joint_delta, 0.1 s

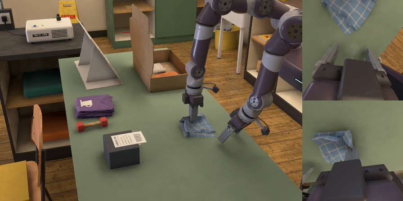R joints -2 63 6 100 -3 11 5, 447 -177 28, 0 -1 -100, 0 -100 1, 3. L joints -27 19 90 64 139 24 -172, 350 -24 24, 25 -42 -87, -87 -49 -1, 85. Torso joints 814. Base. Camera 926 1085 815, -20 -86 -47, -97 23 -1

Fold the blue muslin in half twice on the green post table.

R482485499508503507514503 B500500500
